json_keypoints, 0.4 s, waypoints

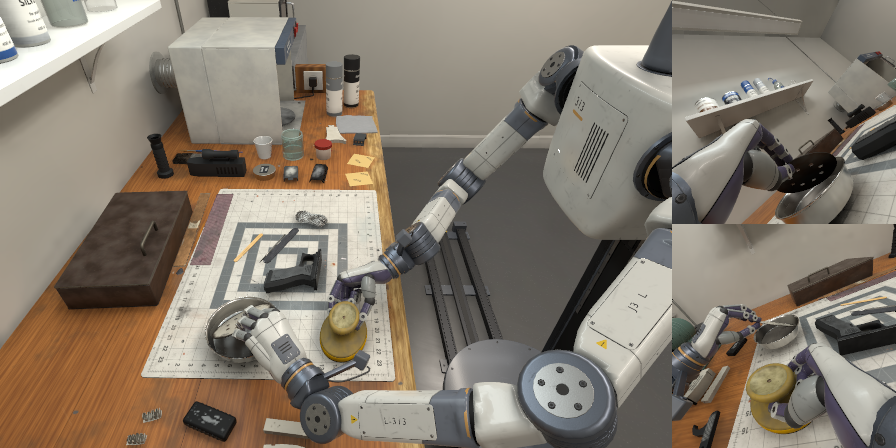R 557 142 42, 28 80 -53, 94 -35 -2, 22, tips 15 20 124, 16 69 125, 6 45 63, -10 43 56, -22 42 51. L 722 192 95, 62 -61 -49, -30 39 -87, 0, tips 15 -39 124, 19 -54 126, 4 -54 125, -12 -49 122, -28 -51 110. Base. Camera 570 662 709, 1 -78 -63, -100 -1 0
{"right": {"points": [522.7, 46.1, 106.0, 537.0, 149.1, 42.6, 576.5, 134.5, 41.8], "thumb": [15.4, 19.9, 124.5], "index": [15.7, 69.1, 125.2], "middle": [6.2, 44.9, 62.9], "ring": [-9.9, 43.4, 55.7], "little": [-21.8, 42.1, 50.7]}, "left": {"points": [647.9, 265.2, 154.3, 719.0, 195.6, 86.5, 725.0, 187.7, 103.9], "thumb": [14.8, -38.9, 124.2], "index": [19.0, -53.7, 125.9], "middle": [3.9, -53.9, 124.6], "ring": [-12.2, -49.4, 121.8], "little": [-28.0, -50.9, 109.5]}, "base": [0.0, 0.0, 0.000]}

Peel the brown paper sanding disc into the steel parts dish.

{"right": {"points": [522.5, 45.7, 104.8, 535.2, 149.3, 41.4, 577.9, 133.4, 40.5], "thumb": [15.5, 16.5, 124.5], "index": [16.0, 72.5, 125.1], "middle": [6.3, 44.9, 62.8], "ring": [-10.0, 43.7, 55.5], "little": [-21.5, 42.1, 50.7]}, "left": {"points": [641.4, 271.6, 141.3, 708.7, 207.5, 62.1, 722.3, 189.4, 101.2], "thumb": [14.9, -26.8, 124.9], "index": [20.1, -68.0, 125.8], "middle": [3.9, -66.8, 124.6], "ring": [-12.2, -66.4, 121.8], "little": [-28.0, -68.9, 109.5]}}
